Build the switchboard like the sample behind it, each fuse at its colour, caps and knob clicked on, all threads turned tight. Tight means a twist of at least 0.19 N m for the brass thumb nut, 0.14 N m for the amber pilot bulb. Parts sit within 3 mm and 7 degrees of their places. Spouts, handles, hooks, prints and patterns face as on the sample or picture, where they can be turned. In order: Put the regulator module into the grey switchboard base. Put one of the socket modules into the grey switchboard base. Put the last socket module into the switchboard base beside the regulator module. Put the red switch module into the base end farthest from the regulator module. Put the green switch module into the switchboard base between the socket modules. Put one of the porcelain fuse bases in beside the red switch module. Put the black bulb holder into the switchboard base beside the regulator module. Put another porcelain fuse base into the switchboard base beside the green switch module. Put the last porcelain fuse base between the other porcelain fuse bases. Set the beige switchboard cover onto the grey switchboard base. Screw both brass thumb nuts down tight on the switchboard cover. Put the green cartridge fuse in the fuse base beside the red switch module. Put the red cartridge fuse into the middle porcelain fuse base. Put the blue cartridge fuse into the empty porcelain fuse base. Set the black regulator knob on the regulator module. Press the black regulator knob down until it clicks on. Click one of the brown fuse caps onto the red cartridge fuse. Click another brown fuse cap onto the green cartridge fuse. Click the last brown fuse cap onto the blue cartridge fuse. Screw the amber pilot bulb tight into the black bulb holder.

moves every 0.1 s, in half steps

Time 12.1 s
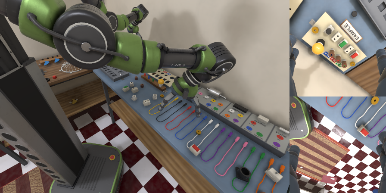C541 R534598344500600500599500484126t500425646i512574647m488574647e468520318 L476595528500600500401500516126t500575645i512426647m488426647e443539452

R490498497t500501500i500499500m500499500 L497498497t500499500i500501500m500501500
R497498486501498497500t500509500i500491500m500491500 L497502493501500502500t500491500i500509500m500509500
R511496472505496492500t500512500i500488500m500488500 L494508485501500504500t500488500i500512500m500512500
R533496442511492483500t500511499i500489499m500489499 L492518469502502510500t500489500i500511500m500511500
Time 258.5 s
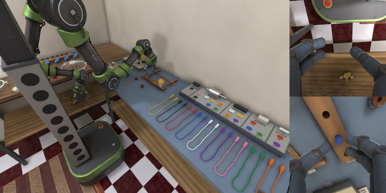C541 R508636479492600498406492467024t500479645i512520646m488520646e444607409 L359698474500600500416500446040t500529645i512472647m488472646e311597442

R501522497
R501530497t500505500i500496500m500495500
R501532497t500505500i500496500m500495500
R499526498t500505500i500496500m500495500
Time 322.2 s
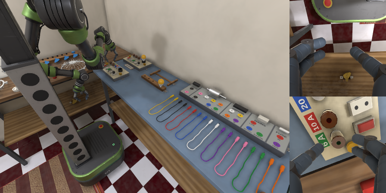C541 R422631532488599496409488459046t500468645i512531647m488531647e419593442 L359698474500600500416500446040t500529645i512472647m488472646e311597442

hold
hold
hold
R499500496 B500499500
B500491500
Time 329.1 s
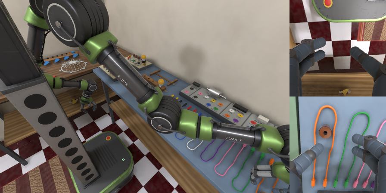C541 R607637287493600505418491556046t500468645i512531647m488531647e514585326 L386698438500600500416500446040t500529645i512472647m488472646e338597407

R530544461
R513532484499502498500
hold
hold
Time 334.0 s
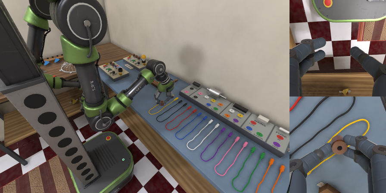C541 R523634398492600498402492484015t500484643i512517646m488515646e446612346 L386698439500600500416500446040t500529645i512472647m488472646e338597407

R397494637501468502500t500529484
R397494637501468502500
R395494638501468502500
R393496638503470501500
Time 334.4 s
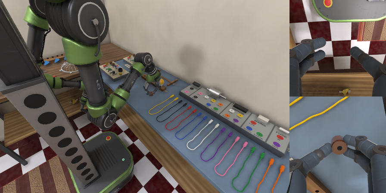C541 R507633419493600496406492468015t500484643i512517646m488515646e450612348 L386698439500600500416500446040t500529645i512472647m488472646e338597407

R393494638503470501500
R395496638503470501500
R395494638501470502500
R396494640501470502500
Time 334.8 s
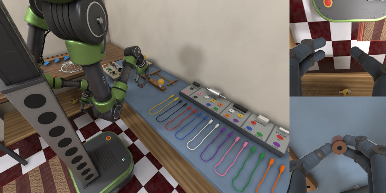C541 R492632440493600495412492453015t500484643i512517646m488515646e454612357 L386698439500600500416500446040t500529645i512472647m488472646e338597407

R393492638501470502500
R393492638501472502500
R394492636503472501500
R394492636503472501500t500529485i500471485
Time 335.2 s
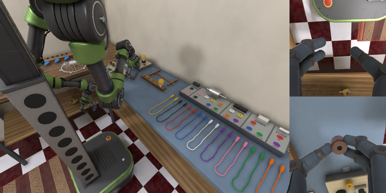C541 R476631462494600494420492440015t500484643i512517646m488515646e455609373 L386698439500600500416500446040t500529645i512472647m488472646e338597407

R396494635503474501500
R396492635501474502500
R396492635503476501500
R396492635503476501500
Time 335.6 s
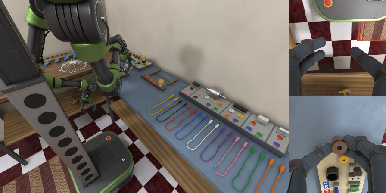C541 R460629483494600493429491430015t500484643i512517646m488515646e451603390 L386698439500600500416500446040t500529645i512472647m488472646e338597407

R395492633503478501500
R397492632503478501500
R398492630503480501500
R404492621502482499500
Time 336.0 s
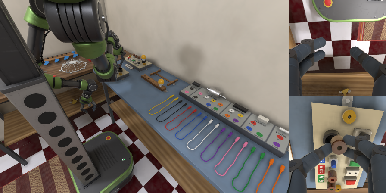C541 R444628504495600493438491422015t500484643i512517646m488515646e445593407 L386698439500600500416500446040t500529645i512472647m488472646e338597407

R421494600502486499500
R440498573503490501500
R467506541
R484514519
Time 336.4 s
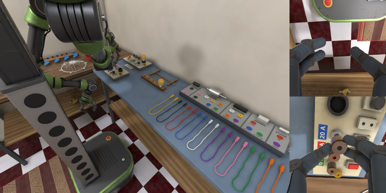C541 R435628516496600493442491419015t500484643i512517646m488515646e440581419 L386698439500600500416500446040t500529645i512472647m488472646e338597407

R495516504t500527487i500472486m500476488
R500514500t500521491i500477489m500480491
R499510498500500500500t500520492i500478490m500482492
hold
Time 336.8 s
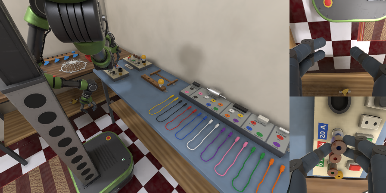C541 R434631517495600493442491419016t500483644i512516646m488515646e440581419 L386698439500600500416500446040t500529645i512472647m488472646e338597407

Ri500479490
R500502496
hold
hold
hold
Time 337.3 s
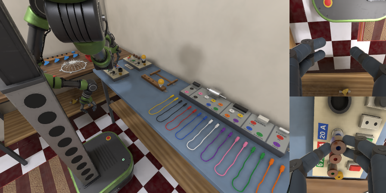C541 R435631517495600493442491419016t500482644i512516646m488514645e440581420 L386698439500600500416500446040t500529645i512472647m488472646e338597407

R499506492503500497500
R498514490505500496500
R498524488505500496500
R499532492
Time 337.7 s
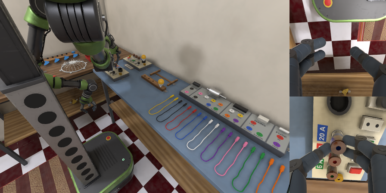C541 R434633516497600495442494419016t500482644i512516646m488514645e440582418 L386698439500600500416500446040t500529645i512472647m488472646e338597407

R500536494
R500538496
R500536496t500522490i500480491m500484493
R500538494t500524489i500479490m500483492
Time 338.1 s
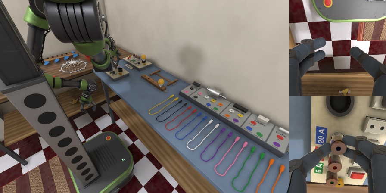C541 R434637516497600496442495419015t500483644i512516645m488514645e439583418 L386698439500600500416500446040t500529645i512472647m488472646e338597407

R500536494500500500500t500527487i500476489m500480491
Rt500530483i500475490m500477490
R500522494t500531482i500474489m500476489
R502512493
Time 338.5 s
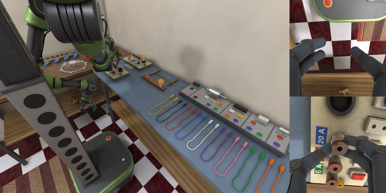C541 R434637516497600496442495419013t500485642i512518645m488513644e439582418 L386698439500600500416500446040t500529645i512472647m488472646e338597407

R501500491t500529484
R501492491
R501490491
hold
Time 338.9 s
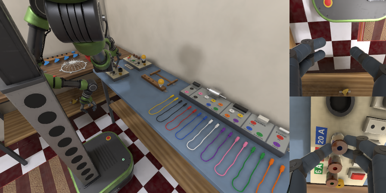C541 R434637516497600495442494419013t500485643i512518645m488513645e440583417 L386698439500600500416500446040t500529645i512472647m488472646e338597407

hold
R500494494
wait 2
Rt500524488i500479492m500483492
Rt500508497i500493498m500494498
Rt500499500i500501500m500501500
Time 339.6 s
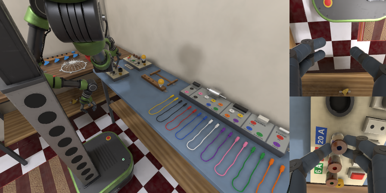C541 R434637516497600495442495419016t500483643i512518646m488513645e440583417 L386698439500600500416500446040t500529645i512472647m488472646e338597407

Rt500498500i500502500m500502500
Rt500498500i500503500m500503500
Rt500498500i500504500m500503500
Rt500487500i500512500m500517500
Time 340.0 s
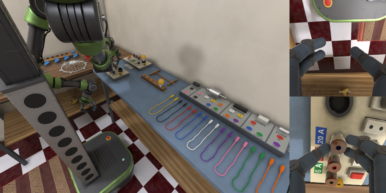C541 R434636515497600495442495419024t500479644i512522646m488517646e440583417 L386698439500600500416500446040t500529645i512472647m488472646e338597407

Rt500474501i500520501m500526501
Rt500477501i500519500
Rt500487501i500513500m500514500
hold
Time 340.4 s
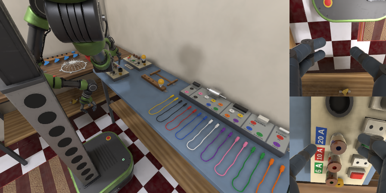C541 R434636516497600495442495419069t500456645i512542646m488542647e440583417 L386698439500600500416500446040t500529645i512472647m488472646e338597407

hold
Rm500501500
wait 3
R499498496
R499492496
R499484496
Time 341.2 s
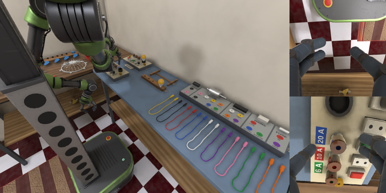C541 R434636516497600495442495419071t500455645i512543646m488543646e439583417 L386698439500600500416500446040t500529645i512472647m488472646e338597407

R500476496
R501474497
R500480496
hold
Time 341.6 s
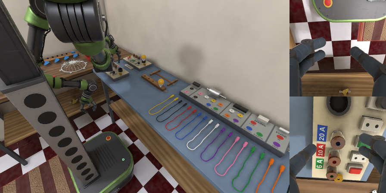C541 R434632516497600495442495419071t500455645i512543646m488543646e439583417 L386698439500600500416500446040t500529645i512472647m488472646e338597407

hold
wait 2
R499496498 L501498497
R499486498e506476510 L501488497e514494503
R499470498e506460510 L499472498e514478503
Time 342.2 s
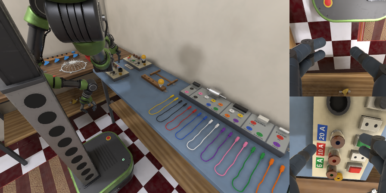C541 R434631516497600495442495419071t500455645i512543646m488543646e439583417 L386697439500600500416500446040t500529645i512472647m488472646e338597407

R500452496e506444510 L499454496e511462502
R500438496e506436510 L499438496e509452501
R500434496e506432510 L500434496e509448501
R500438496e506430510 L501438497e511448502
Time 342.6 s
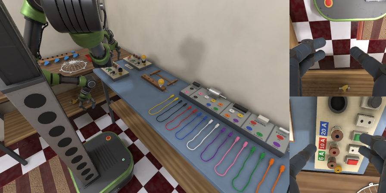C541 R434623516497600496442495419071t500455645i512543646m488543646e439575417 L386689439500600500416500446040t500529645i512472647m488472646e337589407

R499438496e506430510 L501440497e514448503
R499440496e506430510 L501440497e514450503
R499442496e506432510 L501442497e514450503
R500444496e506432510 L499444496e514452503
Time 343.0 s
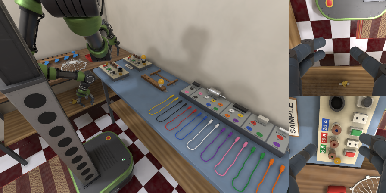C541 R434613516497600495442495419071t500455645i512543646m488543646e439566417 L386679439500600500416500446040t500529645i512472647m488472646e337579407

R500444496e506432510 L499446496e515452505
R500444496e506432510 L499446496e515452505
R500450496e506432510 L500452496e517454506
R499464496e506440510 L501466497e520464507
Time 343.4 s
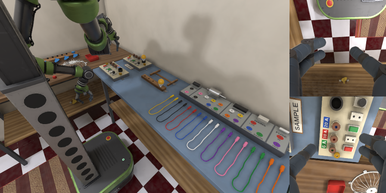C541 R434604516497600495442495419071t500455645i512543646m488543646e439557417 L386670439500600500416500446040t500529645i512472647m488472646e337570407

L501482497
R499492496
hold
hold
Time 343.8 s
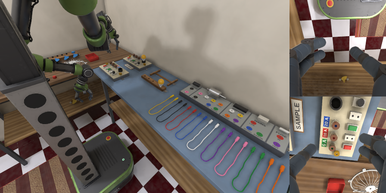C541 R434602516497600495442495419071t500455645i512543646m488543646e439553417 L386668439500600500416500446040t500529645i512472647m488472646e338567407

R511500489
R526504479500502500500
R555510459498508501500
R583516442496512501500
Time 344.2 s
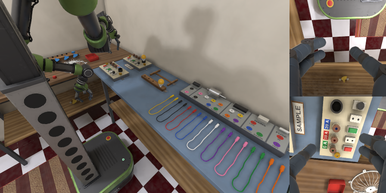C541 R437602514497600495441495419071t500455645i512543646m488543646e441555415 L386668439500600500416500446040t500529645i512472647m488472646e338567407

R608524426497516503500
R623528418497520503500
R629530411495522504500
R630530410495524504500
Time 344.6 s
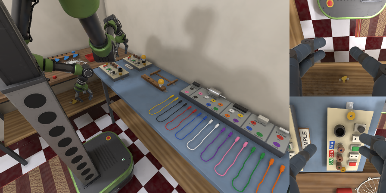C541 R455606502494600494434492425071t500455645i512543646m488543646e449564406 L386668439500600500416500446040t500529645i512472647m488472646e338567407

R630530410493526505500
R630530410495528504500
R630530410493528505500
R630530410496528506500
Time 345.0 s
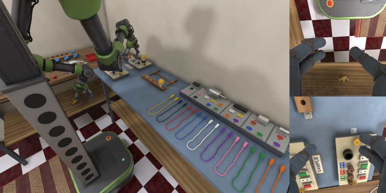C541 R476611489491599492424488436071t500455645i512543646m488543646e457570396 L386668439500600500416500446040t500529645i512472647m488472646e338567407

R630530410496528506500
R632530410496528506500
R632530410496528506500
R632530410496526506500
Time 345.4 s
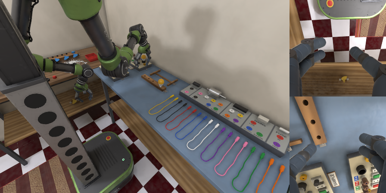C541 R496615475486599492416484449071t500455645i512543646m488543646e463574388 L386668439500600500416500446040t500529645i512472647m488472646e338567407

R630532410496524506500
R629534411495524504500
R624538415497522503500
R616540423499520503500
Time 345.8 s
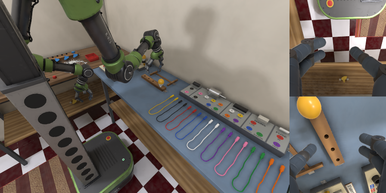C541 R516621462481598492410480460071t500455645i512543646m488543646e469575382 L386668439500600500416500446040t500529645i512472647m488472646e338567407

R591542437499514503500
R562538456498510501500
R533528474
hold
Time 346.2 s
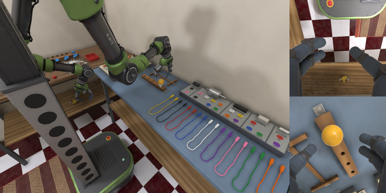C541 R529627454479598493408478467071t500455645i512543646m488543646e473575380 L386668439500600500416500446040t500529645i512472647m488472646e338567407

hold
hold
hold
R499520496t500505500i500495500m500495500
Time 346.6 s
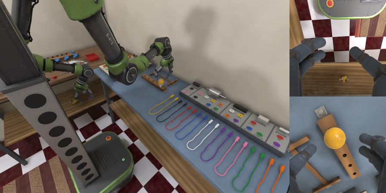C541 R529627453480598492408478467070t500455645i512543646m488543646e473575380 L386668439500600500416500446040t500529645i512472647m488472646e338567407

R499538496503502501500
R499554496t500505500i500495500m500495500
R497556497t500505500i500495500m500495500
R497542497t500505500i500495500m500495500
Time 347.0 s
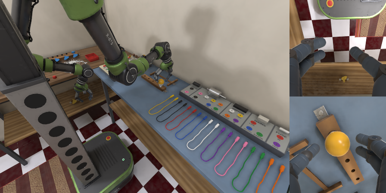C541 R529635453479598493408478468058t500462646i512537646m488537646e473575379 L386668439500600500416500446040t500529645i512472647m488472646e338567407

Rt500505500i500495500m500495500
Rt500505500i500495500m500495500
Rt500505500i500495500m500495500
Rt500505500i500495500m500495500
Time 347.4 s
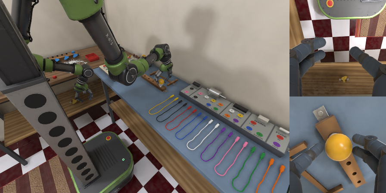C541 R529637453479598493408478468046t500468646i512531647m488531647e472575379 L386668439500600500416500446040t500529645i512472647m488472646e338567407

Rt500505500i500495500m500495500
Rt500505500i500495500m500495500
Rt500505500i500495500m500495500
Rt500501500i500500501m500499500
Rt500506498i500496499m500496499
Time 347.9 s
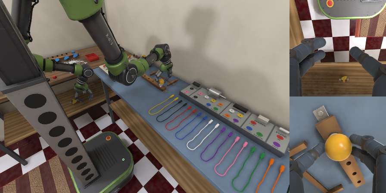C541 R529637453479598494408478468039t500471646i512528647m488527647e472575379 L386668439500600500416500446040t500529645i512472647m488472646e338567407

Rt500512496i500491497m500491497
Rt500517495i500486496m500487497
R499498498
R499484498t500516495m500487497
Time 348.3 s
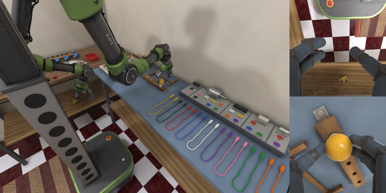C541 R529637453479598494408478468036t500474645i512526646m488526646e472575379 L386668439500600500416500446040t500529645i512472647m488472646e338567407

R497470499
R492456501500496500500
R480450508500494500500
R451452528500486500500
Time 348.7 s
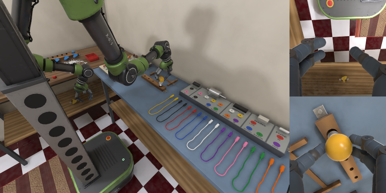C541 R528631454479598493408478467035t500474645i512526646m488526646e472575379 L386668439500600500416500446040t500529645i512472647m488472646e338567407

R418458547500478500500
R385468568500466500500
R368474579500458500500
R357482586500452500500
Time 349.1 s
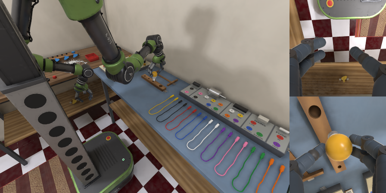C541 R514625463481598490414478453035t500474645i512526646m488526646e468575382 L386668439500600500416500446040t500529645i512472647m488472646e338567407

R354484589500450500500
R353486590500448500500
R352486588500446500500
R352486588500446500500
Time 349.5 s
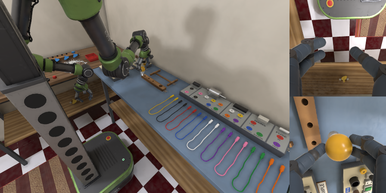C541 R492623477485598485430478432035t500474645i512526646m488526646e463573389 L386668439500600500416500446040t500529645i512472647m488472646e338567407

R352486588501446502500
R352486588501446502500
R351486586503448501500
R355488585503452501500
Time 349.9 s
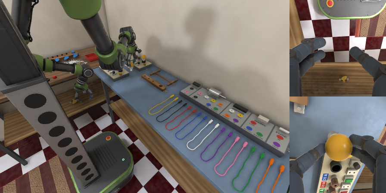C541 R469621491490598481453478414035t500474645i512526646m488526646e456568399 L386668439500600500416500446040t500529645i512472647m488472646e338567407

R362488582503458501500
R382494567501468502500
R410498550500478500500
R444506528
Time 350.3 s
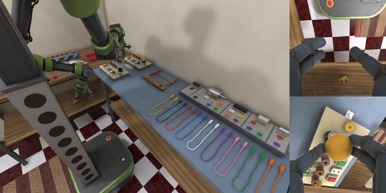C541 R450620503494598479471478407035t500474645i512526646m488526646e450561410 L386668439500600500416500446040t500529645i512472647m488472646e338567407

R473512513502494499500
R490516502
R497514497503498501500
R499510496
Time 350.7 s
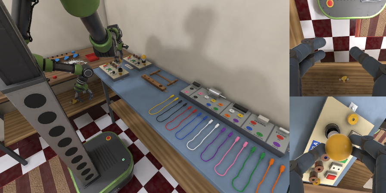C541 R446622505494598479474479406035t500474645i512526646m488526646e448559412 L386668439500600500416500446040t500529645i512472647m488472646e338567407

hold
R500504496
hold
hold
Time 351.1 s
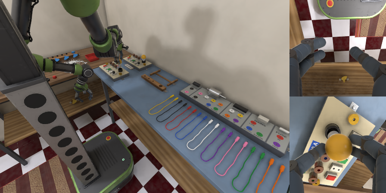C541 R446623505494598480474479406035t500474645i512526646m488526646e448559412 L386668439500600500416500446040t500529645i512472647m488472646e338567407

hold
hold
R500506496499500503500
R500514496497500503500
R500520496
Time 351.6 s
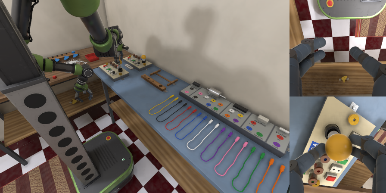C541 R446624505493597479474478406035t500474645i512526646m488526646e448559412 L386668439500600500416500446040t500529645i512472647m488472646e338567407

R500524496
R500524496
R500524496500506500500
R502516495500530500500
